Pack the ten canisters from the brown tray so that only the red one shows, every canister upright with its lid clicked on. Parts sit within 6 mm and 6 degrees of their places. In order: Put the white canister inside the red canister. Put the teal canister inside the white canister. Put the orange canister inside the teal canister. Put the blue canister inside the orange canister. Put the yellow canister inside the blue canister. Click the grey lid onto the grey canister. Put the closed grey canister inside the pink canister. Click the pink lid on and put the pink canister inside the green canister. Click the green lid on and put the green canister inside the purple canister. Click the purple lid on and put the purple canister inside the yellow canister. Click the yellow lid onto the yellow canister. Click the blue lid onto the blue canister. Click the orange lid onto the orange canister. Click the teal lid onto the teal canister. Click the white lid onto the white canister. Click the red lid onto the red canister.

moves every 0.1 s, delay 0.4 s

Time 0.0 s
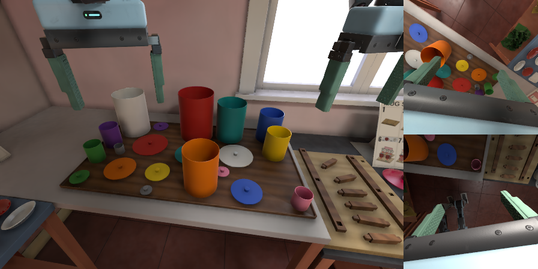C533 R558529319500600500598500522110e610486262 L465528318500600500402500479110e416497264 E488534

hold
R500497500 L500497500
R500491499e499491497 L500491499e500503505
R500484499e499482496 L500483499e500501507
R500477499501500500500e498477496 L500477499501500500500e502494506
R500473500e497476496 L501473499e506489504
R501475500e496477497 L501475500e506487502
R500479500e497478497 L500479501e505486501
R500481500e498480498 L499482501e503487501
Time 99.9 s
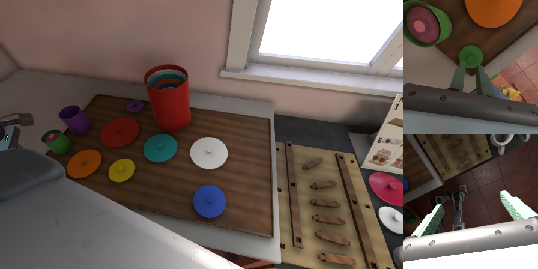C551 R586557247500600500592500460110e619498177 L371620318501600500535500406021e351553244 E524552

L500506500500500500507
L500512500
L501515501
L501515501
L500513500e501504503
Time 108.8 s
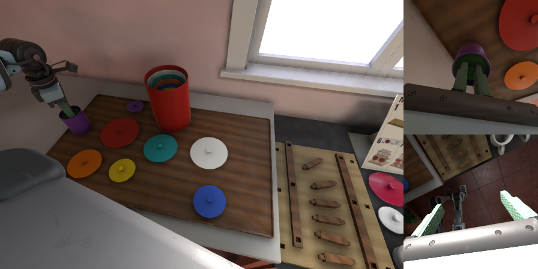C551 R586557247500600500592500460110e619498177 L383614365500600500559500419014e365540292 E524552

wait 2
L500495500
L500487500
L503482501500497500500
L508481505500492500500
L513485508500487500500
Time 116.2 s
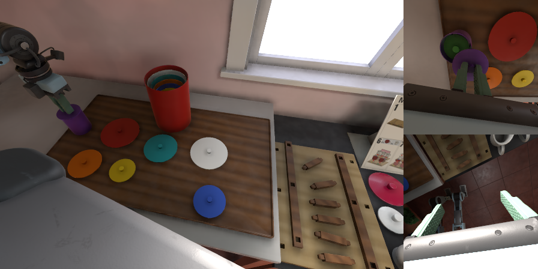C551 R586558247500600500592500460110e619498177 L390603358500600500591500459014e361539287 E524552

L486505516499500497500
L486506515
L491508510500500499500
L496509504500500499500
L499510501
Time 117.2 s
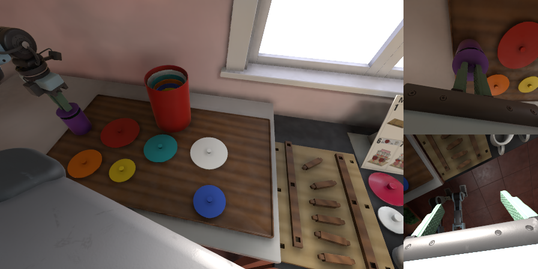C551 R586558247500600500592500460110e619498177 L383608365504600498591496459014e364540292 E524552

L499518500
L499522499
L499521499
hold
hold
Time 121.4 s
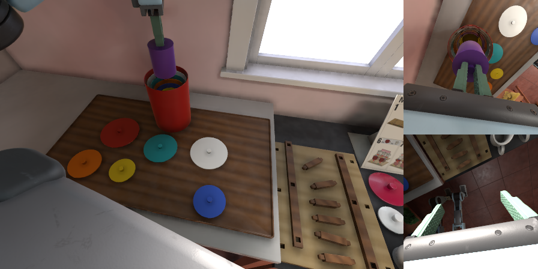C551 R586557247500600500592500460110e619498177 L469558377500600500510500401014e415520325 E524552

L500527500
L500522500
L500516500
L500512499
L500510499
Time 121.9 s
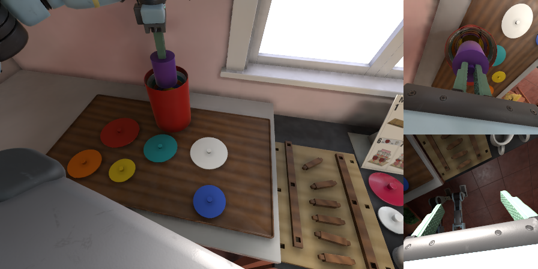C551 R586557247500600500592500460110e619498177 L469569377500600500510500401014e413525325 E524552

L500511500
L500512501
L500515500
L500522500
L500530500
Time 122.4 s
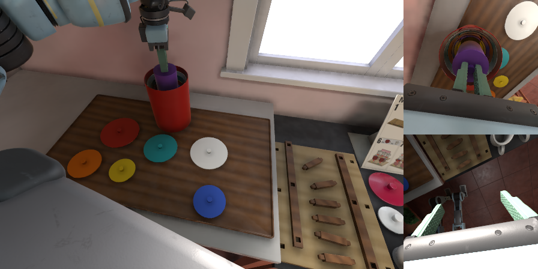C551 R586557247500600500592500460110e619498177 L469578377500600500510500401014e412529325 E524552

L500535500
L500536500
L500529500e499509499
L500522499
L500514499
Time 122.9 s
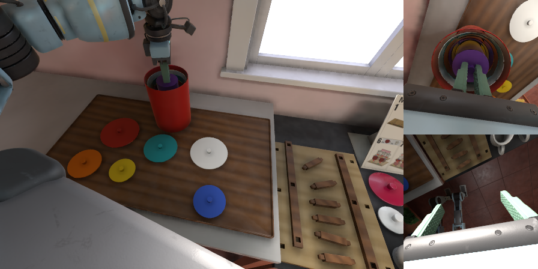C551 R586557247500600500592500460110e619498177 L469589377500600500510500401014e412534326 E524552

L500510500
hold
L500500500
hold
hold
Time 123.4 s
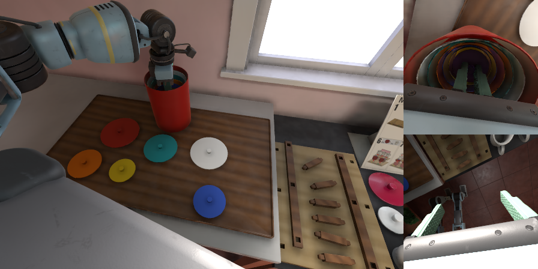C551 R586557247500600500592500460110e619498177 L469604377500600500510500401014e412540326 E524552

L500500500500500500510
L500500500500500500508
hold
hold
hold
hold
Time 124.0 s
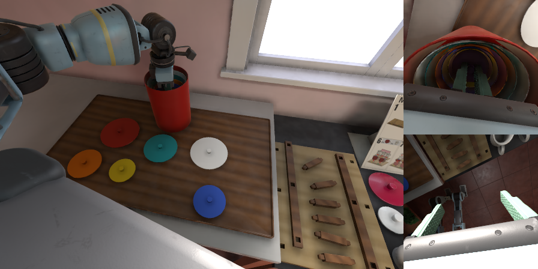C551 R586557247500600500592500460110e619498177 L469605377500600500510500401022e412541326 E524552

L500496500
L500488500
L500478500
L500470500
L500464499
L500459499
L498463497
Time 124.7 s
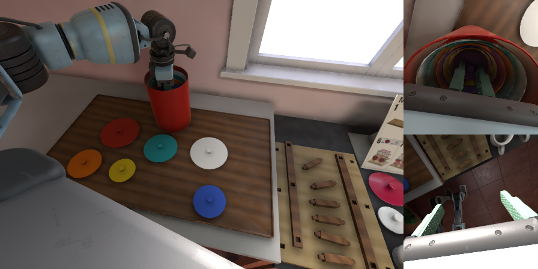C551 R586557247500600500592500460110e619498177 L469603377500600500510500401022e412540326 E524552

L495471493500500500500
L490479484
L483486473e471493490
L477494464e463496484
L474500459e459501481
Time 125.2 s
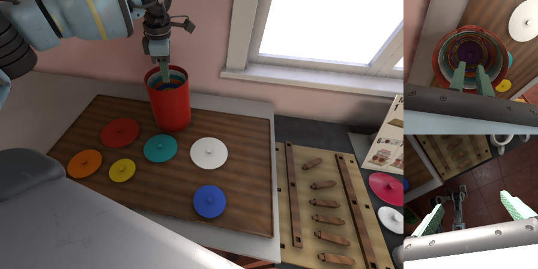C551 R586557247500600500592500460110e619498177 L469584376500600500510500401022e411532325 E524552

L472505456e459506479
L472507456e461506476
L475510459e465505476
L479514466
L483523472
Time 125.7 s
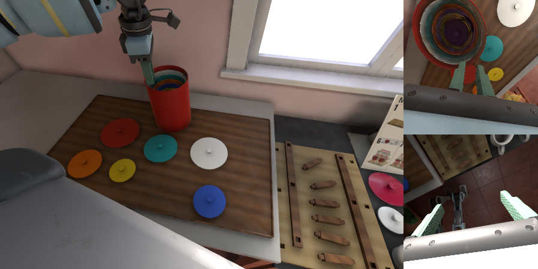C551 R586558247500600500592500460110e619498177 L459578361500600500510500401022e395530319 E524552

L485533476
L486539477
L485542477
L485543476
L485543476
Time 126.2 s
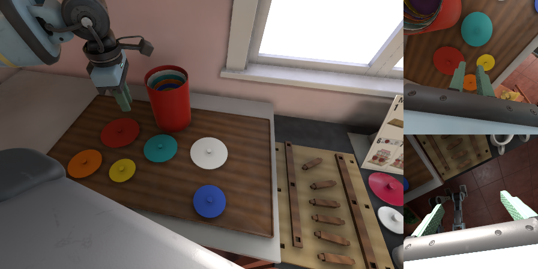C551 R586558247500600500592500460110e619498177 L447585341500600500510500401022e378534307 E524552

L486541477
L487537479
L490530483
L492522488
L495514493
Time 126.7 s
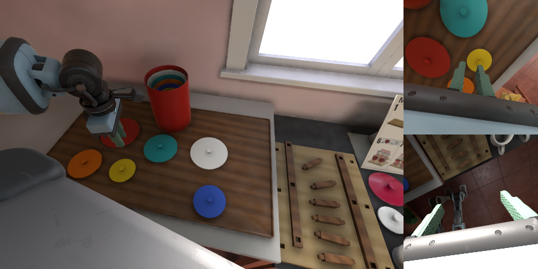C551 R586558247500600500592500460110e619498177 L439607328500600500510500401022e369540298 E524552

L498506497
hold
hold
hold
hold
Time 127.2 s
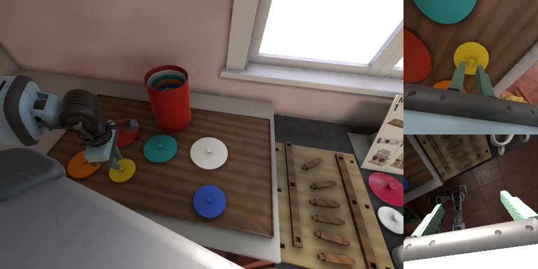C551 R586558247500600500592500460110e619498177 L433622320500600500510500401022e365543293 E524552

L500499501
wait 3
L500506500500500500506
L500512500
L500516500
L500515500
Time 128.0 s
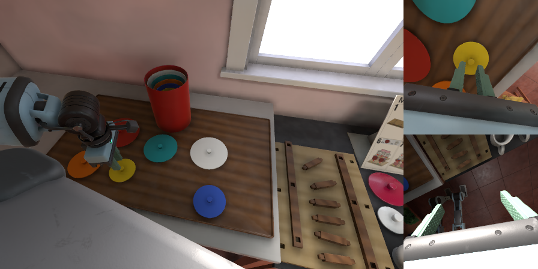C551 R586558247500600500592500460110e619498177 L433622320500600500510500401022e365543293 E524552

L500513500
L500511500
hold
hold
L500500500
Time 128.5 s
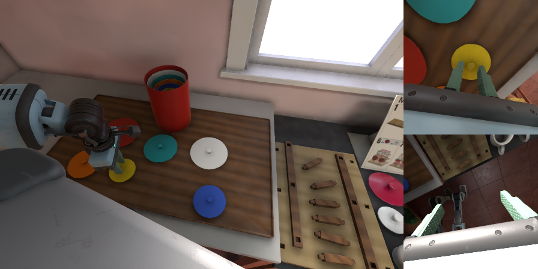C551 R586558247500600500592500460110e619498177 L433628320500600500510500401028e367545295 E524552

hold
L500500500500500500482
hold
hold
hold
L500499500
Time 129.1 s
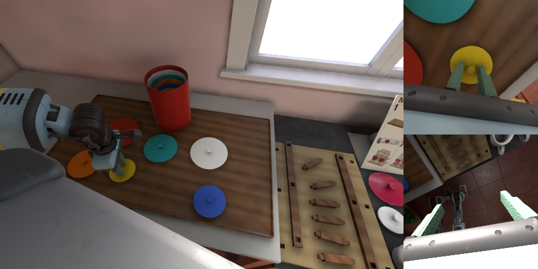C551 R586558247500600500592500460110e619498177 L433631320500600500510500401028e367545296 E524552

L500491500
L501482501
L503473505
L507465511e501491503
L510459516e505488508
L512454520e508488511
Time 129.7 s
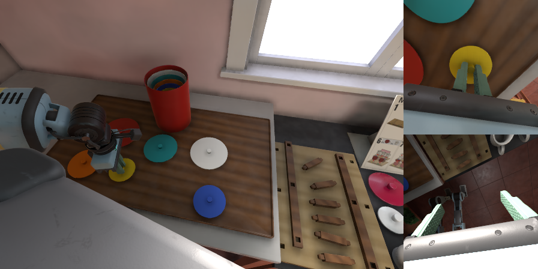C551 R586558247500600500592500460110e619498177 L433629320500600500510500401014e367545295 E524552

L513453520e509490512
L513452520
L513452521
L513453521
L512458519
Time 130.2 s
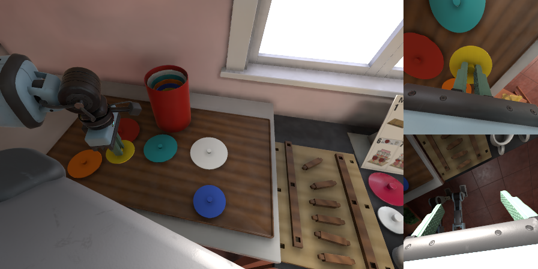C551 R586558247500600500592500460110e619498177 L437610327500600500510500401014e368540297 E524552

L512465519
L516475525
L521482533
L526486540e534489524
L528488543e538489524
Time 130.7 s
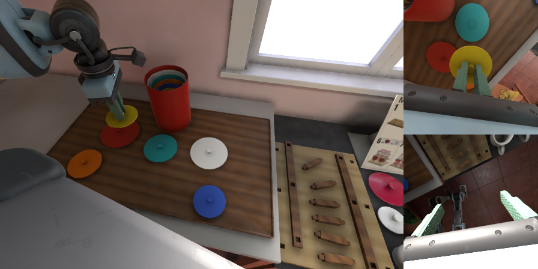C551 R586557247500600500592500460110e619498177 L445584338500600500510500401014e375534305 E524552

L529489545e542490523
L528494544e542493520
L525501541
L521509535
L514515524
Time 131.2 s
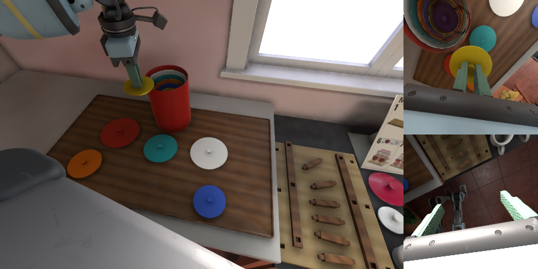C551 R586557247500600500592500460110e619498177 L456573356500600499510499401014e391529317 E524552

L507517512
L502511505
L500504501
hold
hold
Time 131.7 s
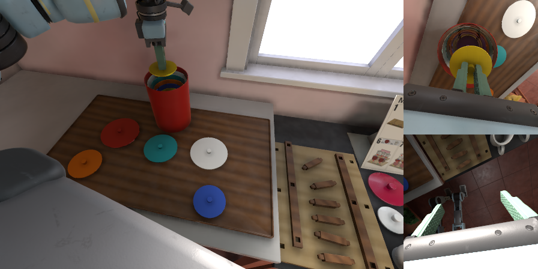C551 R586558247500600500592500460110e619498177 L469575376500600499510499401014e411528325 E524552

L500508501
L499517502
L499526502
L500530501
L500528500
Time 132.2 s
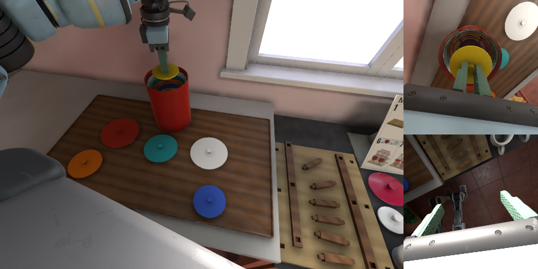C551 R586558247500600500592500460110e619498177 L469578377500600500510500401014e412530326 E524552

L500523500
L500517500
L500513500
L500511499
L500510500
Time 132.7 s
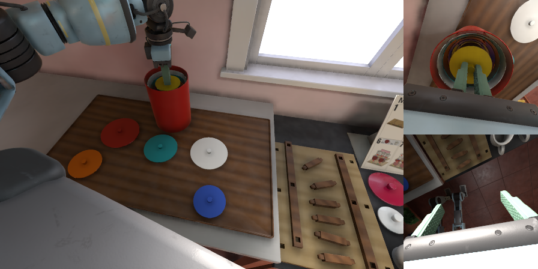C551 R586558247500600500592500460110e619498177 L469591377500600500510500401014e412535326 E524552

L500509500
L500510500
L500510500
L500509500
L500509500
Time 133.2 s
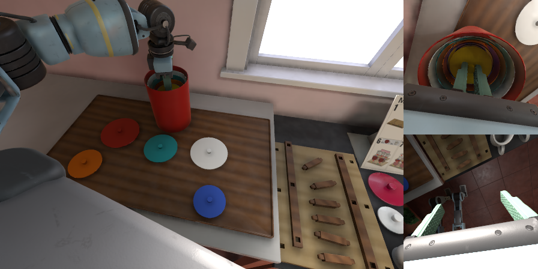C551 R586558247500600500592500460110e619498177 L469598377500600500510500401014e412539326 E524552

L500514500
L500517500
L499521500
L499521500
hold
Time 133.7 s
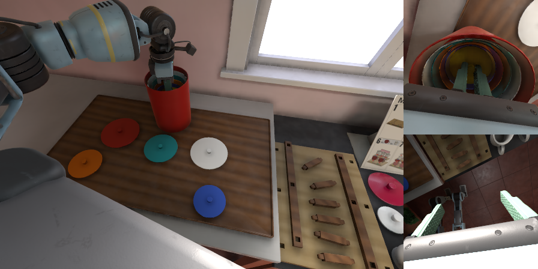C551 R586558247500600500592500460110e619498177 L469602378500600500510500401014e412540326 E524552

hold
L499513500e500500500
L499506499
L499502500
L499499500
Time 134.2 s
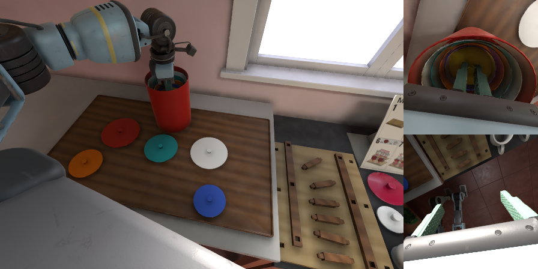C551 R586558247500600500592500460110e620498178 L470602378501600501511501401014e413541327 E524552

hold
hold
hold
L500499499500500500510
L500499499500500500507
L500499500
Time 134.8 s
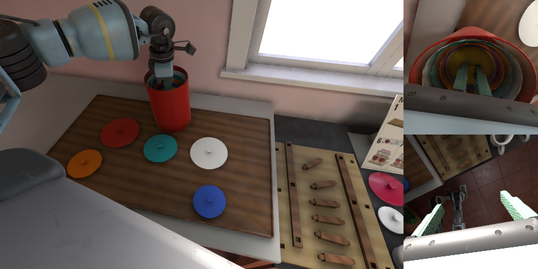C551 R586557247500600500592500460110e619498177 L469602377500600500510500401014e412539326 E524552

hold
hold
hold
L500495500
L500487500
L500477500
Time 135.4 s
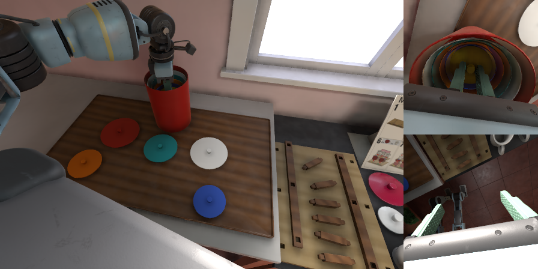C551 R586557247500600500592500460110e619498177 L469601377500600500510500401021e412539326 E524552

L500468500
L500463499
L500464499
L503470492
L508478480
